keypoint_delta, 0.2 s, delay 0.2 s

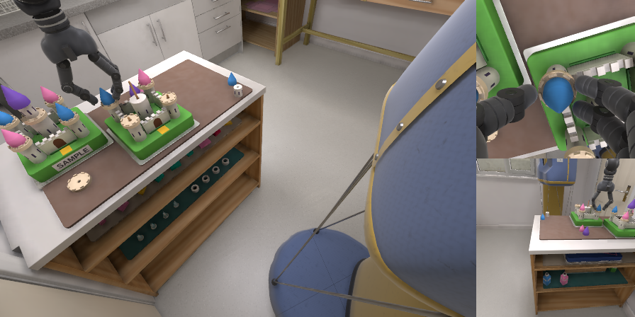R -417 351 528, 2 100 1, 89 -2 45, 39, tips 0 -32 177, 15 30 178, -15 30 178. Camera 1305, -5 79 61, 100 6 0

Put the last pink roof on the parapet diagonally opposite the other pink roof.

R501471512496501498504501501t500499500i500501500m500500500
